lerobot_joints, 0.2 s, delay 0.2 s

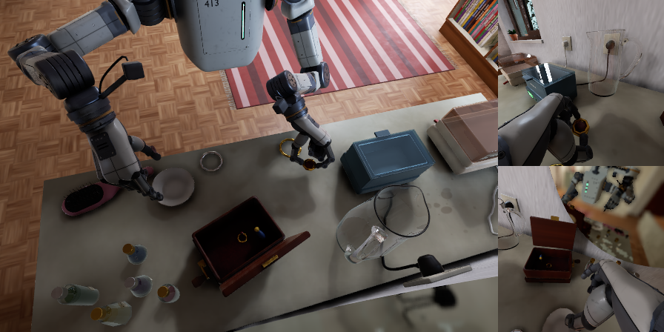R joints 74 65 -49 104 -99 77 -134, 488 -226 189, -1 37 -93, 100 -6 -3, 49, tips 15 3 124, 15 91 125, 6 43 74, -10 40 66, -22 39 60. L joints 22 21 -38 125 -19 -102 100, 476 137 40, 54 -20 -82, -51 -85 -13, 18, tips 17 -24 107, 17 -69 108, 6 -45 63, -10 -42 57, -22 -42 51. Torso joints 433. Camera 762 -130 682, -45 15 -88, 26 97 4
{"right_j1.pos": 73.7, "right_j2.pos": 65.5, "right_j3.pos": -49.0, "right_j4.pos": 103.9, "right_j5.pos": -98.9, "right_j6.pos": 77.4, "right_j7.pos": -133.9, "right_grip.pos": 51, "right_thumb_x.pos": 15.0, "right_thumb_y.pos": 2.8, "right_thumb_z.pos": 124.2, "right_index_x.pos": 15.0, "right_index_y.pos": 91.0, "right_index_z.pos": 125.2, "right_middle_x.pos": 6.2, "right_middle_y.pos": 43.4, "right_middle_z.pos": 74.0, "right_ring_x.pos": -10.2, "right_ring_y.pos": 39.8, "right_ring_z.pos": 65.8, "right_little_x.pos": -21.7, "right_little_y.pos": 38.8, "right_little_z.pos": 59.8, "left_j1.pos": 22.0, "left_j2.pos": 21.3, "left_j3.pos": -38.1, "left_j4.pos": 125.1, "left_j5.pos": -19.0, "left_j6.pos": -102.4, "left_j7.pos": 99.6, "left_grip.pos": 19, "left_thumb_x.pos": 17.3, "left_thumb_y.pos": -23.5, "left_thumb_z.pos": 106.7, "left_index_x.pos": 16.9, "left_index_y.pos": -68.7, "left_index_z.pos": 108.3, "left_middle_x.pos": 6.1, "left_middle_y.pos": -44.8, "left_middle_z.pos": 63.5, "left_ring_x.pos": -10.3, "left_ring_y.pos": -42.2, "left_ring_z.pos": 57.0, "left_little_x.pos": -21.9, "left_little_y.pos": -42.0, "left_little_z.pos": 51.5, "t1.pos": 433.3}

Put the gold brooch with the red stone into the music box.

{"right_j1.pos": 73.5, "right_j2.pos": 65.5, "right_j3.pos": -49.0, "right_j4.pos": 104.0, "right_j5.pos": -98.9, "right_j6.pos": 77.3, "right_j7.pos": -133.9, "right_grip.pos": 51, "right_thumb_x.pos": 15.6, "right_thumb_y.pos": 3.4, "right_thumb_z.pos": 123.8, "right_index_x.pos": 15.5, "right_index_y.pos": 90.9, "right_index_z.pos": 125.3, "right_middle_x.pos": 6.3, "right_middle_y.pos": 43.4, "right_middle_z.pos": 73.6, "right_ring_x.pos": -10.3, "right_ring_y.pos": 39.8, "right_ring_z.pos": 65.8, "right_little_x.pos": -21.5, "right_little_y.pos": 38.7, "right_little_z.pos": 59.8, "left_j1.pos": 27.9, "left_j2.pos": 24.7, "left_j3.pos": -40.0, "left_j4.pos": 124.7, "left_j5.pos": -9.7, "left_j6.pos": -94.5, "left_j7.pos": 89.4, "left_grip.pos": 3, "left_thumb_x.pos": 16.8, "left_thumb_y.pos": -27.3, "left_thumb_z.pos": 104.9, "left_index_x.pos": 17.5, "left_index_y.pos": -62.4, "left_index_z.pos": 105.9, "left_middle_x.pos": 6.1, "left_middle_y.pos": -44.8, "left_middle_z.pos": 64.0, "left_ring_x.pos": -10.6, "left_ring_y.pos": -42.1, "left_ring_z.pos": 57.3, "left_little_x.pos": -21.6, "left_little_y.pos": -42.0, "left_little_z.pos": 51.4, "t1.pos": 433.9}
